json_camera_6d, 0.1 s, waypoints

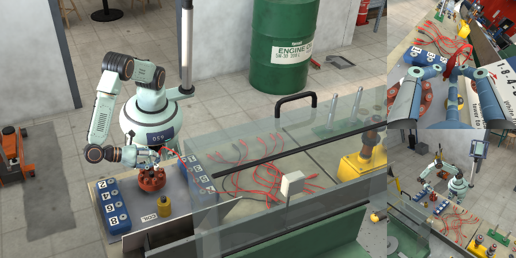R -146 117 1606, 94 10 33, 21 59 -78, 8, tips 0 -20 146, 7 5 141, -3 6 145. Base. Camera 1280, -3 -80 -60
{"arm": {"position": [-0.146, 0.117, 1.606], "rotation": [0.276, -0.803, -0.528, 0.214, 0.587, -0.781], "gripper": 0.008, "thumb": [0.000, -0.020, 0.146], "index": [0.007, 0.005, 0.141], "middle": [-0.003, 0.006, 0.145]}, "base": [0.000, 0.000, 0.000]}

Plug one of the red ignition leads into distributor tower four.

{"arm": {"position": [-0.159, 0.163, 1.640], "rotation": [0.185, -0.811, -0.555, 0.216, 0.584, -0.782], "gripper": 0.015, "thumb": [0.001, 0.005, 0.131], "index": [-0.012, -0.007, 0.126], "middle": [0.018, -0.019, 0.121]}, "base": [0.000, 0.000, 0.001]}
